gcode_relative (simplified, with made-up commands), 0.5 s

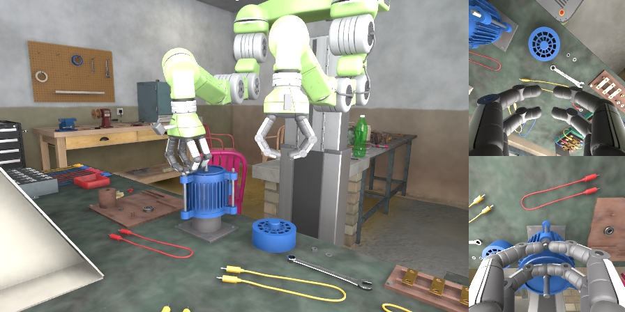R 580 -2 174, -8 0 -100, 2 -100 0, 6, tips 18 -12 131, 18 11 131, -18 6 129, -18 -5 129. L 523 239 230, 7 4 -100, -57 82 0, 16, tips 18 16 130, 18 -16 131, -18 -15 130, -18 15 131. Base. Camera 1076 573 356, -75 -64 -18, -65 76 1

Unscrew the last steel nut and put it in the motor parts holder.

T1 G91 G1 X6.5 Y-12.3 Z0.2 A0.2 B-0.2 C47.0 S0.0
T2 G91 G1 X0.2 Y0.3 Z-0.1 A0.0 B0.0 C0.0 S15.6
